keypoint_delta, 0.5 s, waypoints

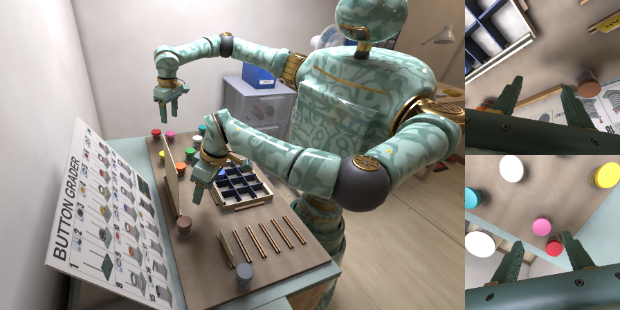R -206 421 873, 0 100 0, -38 0 -93, 58. L -40 460 505, -18 98 8, -37 1 -93, 58. Base. Camera 552, 5 55 83, 100 -9 0

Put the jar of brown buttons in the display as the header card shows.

R500501501 L476503422473492508473494508 B500500500
